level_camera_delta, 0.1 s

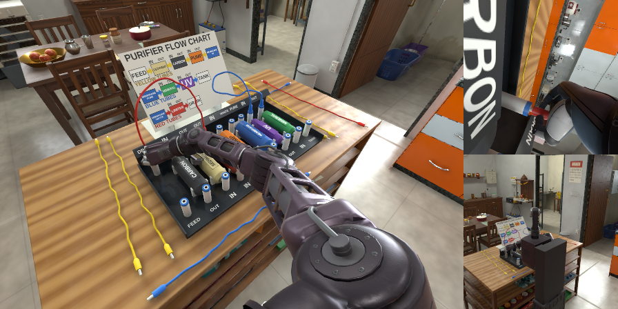R -279 517 498, -70 46 55, -64 -7 -76, 2, tips 12 28 90, 15 49 92, 5 38 52, -9 36 47, -18 35 43. Base. Head -41 46. Camera 616, 0 72 70, 100 0 0

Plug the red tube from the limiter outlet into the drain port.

R502509502500500499498t505519487i504480486m500500500r500499499l500500500 B500500500
